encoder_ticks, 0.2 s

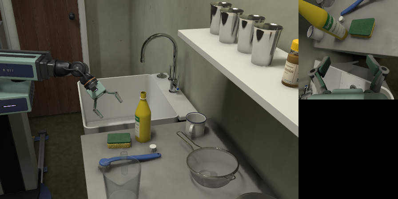R joints -72 89 9 9 -26 -48 81, 312 572 91, 51 52 -68, 18 -84 -51, 96. Torso joints 676. Base. Camera 1453 413 770, -84 24 -48, 27 96 2
1225,3059,9,9,1750,1497,2972,96,676,0,0,2048

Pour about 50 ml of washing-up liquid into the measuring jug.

1265,3052,9,9,1800,1566,2724,96,676,0,0,2048
